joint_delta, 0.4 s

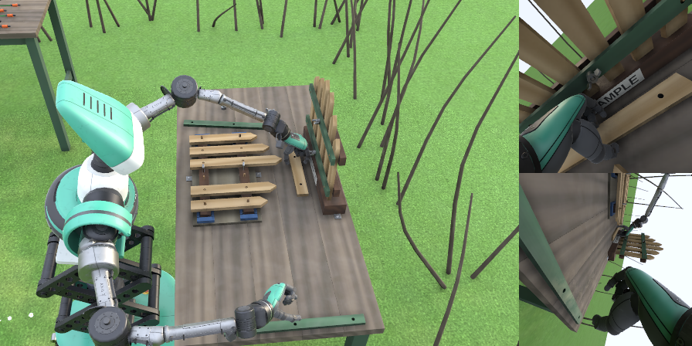R joints 83 84 -69 88 137 -48 -125, 610 -412 108, 81 0 -59, 0 100 0, 33, tips 15 14 124, 15 79 125, 7 44 75, -10 41 66, -22 39 60. L joints -60 144 53 65 95 -40 33, 727 269 19, 0 0 -100, -100 -1 0, 35, tips 15 -12 124, 15 -81 125, 6 -43 74, -10 -40 66, -21 -39 60. Torso joints 175. Base. Camera 400 -1171 1405, 9 70 -70, 99 -10 2

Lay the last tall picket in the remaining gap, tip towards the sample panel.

R500499500499500500500500t500500500i500500500m500500499r500500500l500500500 L494502498498497507502498t500497500i500503500m500500499r500500500l500500500 B500500500
